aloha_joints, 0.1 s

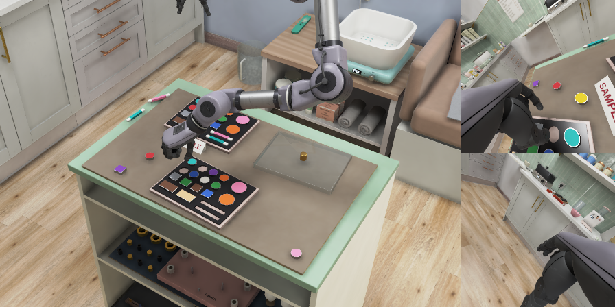R joints 10 8 89 8 -62 0, 544 -327 104, 0 0 -100, 100 0 0, 96, tips 15 -12 123, 26 105 124, 5 106 125, -16 106 122, -40 102 103. L joints -26 41 101 18 -38 32, 363 496 75, 2 0 -100, -98 -22 -2, 22, tips 15 -21 124, 23 -71 126, 5 -44 74, -11 -40 66, -27 -37 59. Torso joints 586. Base. Camera -82 1749 1222, 17 -74 -65, -97 -23 0
[-0.457, 0.722, 1.767, 0.318, -0.665, 0.566, 0.23, 0.015, -0.021, 0.124, 0.023, -0.071, 0.126, 0.005, -0.044, 0.074, -0.011, -0.040, 0.066, -0.027, -0.037, 0.059, 0.178, 0.148, 1.553, 0.148, -1.085, -0.003, 1.00, 0.015, -0.012, 0.123, 0.026, 0.105, 0.124, 0.005, 0.106, 0.125, -0.016, 0.106, 0.122, -0.040, 0.102, 0.103, 0.586, 0.000, 0.000, 0.000]

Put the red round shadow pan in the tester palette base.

[-0.268, 0.650, 1.703, 0.523, -0.763, 0.179, 0.23, 0.015, -0.021, 0.124, 0.022, -0.072, 0.126, 0.005, -0.043, 0.074, -0.012, -0.040, 0.065, -0.027, -0.038, 0.060, 0.178, 0.149, 1.553, 0.150, -1.086, -0.003, 1.00, 0.015, -0.012, 0.123, 0.026, 0.105, 0.124, 0.005, 0.106, 0.125, -0.016, 0.106, 0.122, -0.040, 0.102, 0.103, 0.586, 0.000, 0.000, 0.000]
